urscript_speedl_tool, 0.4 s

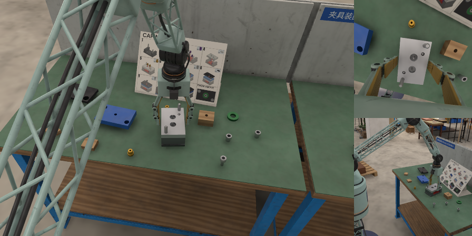R 2 866 839, 0 100 0, 100 0 3, 112. Base. Camera 943, 2 71 70, 100 -2 0

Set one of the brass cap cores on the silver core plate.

speedl(in_tool([0.027, -0.006, -0.114, 0.00, 0.00, 0.00]), a=5)
rq_move(93)
set_base([0.000, 0.000, 0.000])
